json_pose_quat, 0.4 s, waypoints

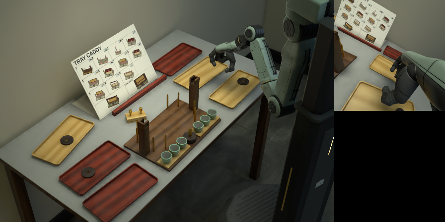R 483 36 134, -4 16 -99, 97 25 0, 35, tips 21 19 136, 21 94 138, 8 52 89, -13 48 80. Base. Camera -998 1303 1524, 64 -41 -65, -55 -84 0
{"arm": {"position": [0.483, 0.036, 0.134], "rotation": [0.064, -0.609, -0.789, -0.052], "gripper": 0.035, "thumb": [0.021, 0.019, 0.136], "index": [0.021, 0.094, 0.138], "middle": [0.008, 0.052, 0.089], "ring": [-0.013, 0.048, 0.080]}, "base": [0.000, 0.000, 0.000]}

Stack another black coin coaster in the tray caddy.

{"arm": {"position": [0.462, -0.105, 0.053], "rotation": [0.047, -0.621, -0.782, -0.038]}}
